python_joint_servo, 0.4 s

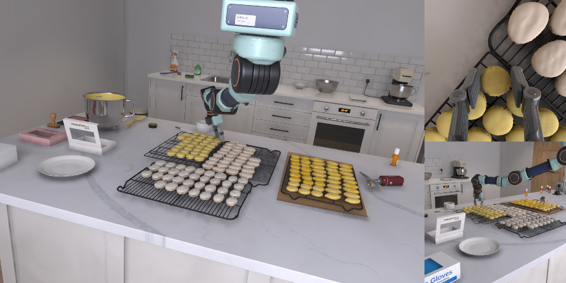R joints -27 59 32 -19 -86 77, 608 229 45, 23 -26 -94, -75 -66 0, 39. Torso joints 319. Base. Camera -940 -146 562, 91 24 -32, 29 -95 9
arm.servo_j([-0.479, 1.022, 0.558, -0.339, -1.496, 1.337])
arm.gripper.move(0.039)
torso.move(0.319)
base.move(0.000, 0.000, 0.000)

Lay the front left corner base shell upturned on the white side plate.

arm.servo_j([-0.479, 1.017, 0.603, -0.339, -1.533, 1.324])
arm.gripper.move(0.037)
